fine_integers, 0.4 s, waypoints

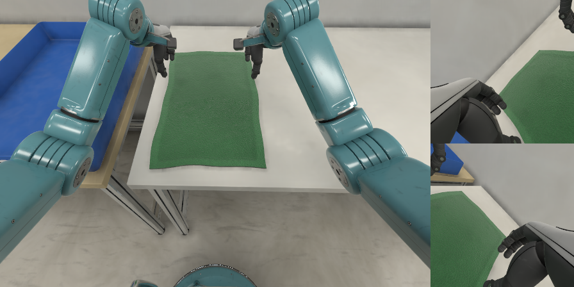R 670 -101 919, 10 1 -100, 99 9 10, 52, tips 15 13 124, 21 80 125, 4 80 125. L 674 135 919, 10 -2 -99, -99 13 -10, 51, tips 15 -14 124, 21 -80 125, 4 -80 125. Base. Head 0 56. Camera 172 0 1270, 56 0 -83, 0 -100 0
66978,-10135,91857,20743,22653,1127,5204,1489,1330,12426,2126,8029,12516,388,8038,12538,67441,13523,91886,-20340,23084,-1204,5109,1473,-1387,12427,2065,-7983,12516,374,-8010,12536,0,0,0,13,9788

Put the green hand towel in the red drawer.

66807,-10120,87116,20740,22657,1130,5197,1493,1305,12425,2123,8049,12517,390,8052,12538,67323,13498,87202,-20333,23090,-1202,5105,1479,-1362,12427,2062,-8003,12518,376,-8024,12536,2,-15,0,13,9762
